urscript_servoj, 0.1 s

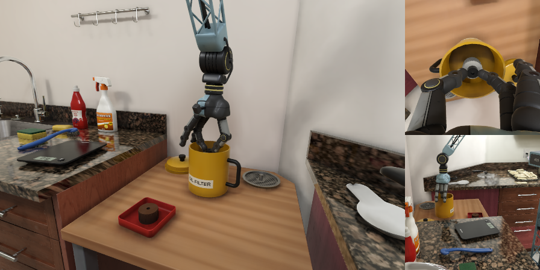R joints 65 67 22 84 -32 36 -81, 549 -565 159, 3 3 -100, 61 79 4, 22, tips 0 -23 175, 30 97 176, 0 22 178, -30 95 177. Torso joints 788. Camera -112 -523 368, 97 -2 -25, -2 -100 3
servoj([1.1276, 1.1718, 0.3911, 1.4588, -0.5587, 0.6296, -1.4154])
rq_move(219)
set_thumb([0.000, -0.023, 0.175])
set_index([0.030, 0.097, 0.176])
set_middle([0.000, 0.022, 0.178])
set_ring([-0.030, 0.095, 0.177])
set_torso([0.788])

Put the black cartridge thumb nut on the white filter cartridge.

servoj([1.0652, 1.1429, 0.2921, 1.4823, -0.4283, 0.5594, -1.0760])
rq_move(244)
set_thumb([0.000, -0.016, 0.173])
set_index([0.030, 0.096, 0.176])
set_middle([0.000, 0.011, 0.175])
set_ring([-0.030, 0.095, 0.176])
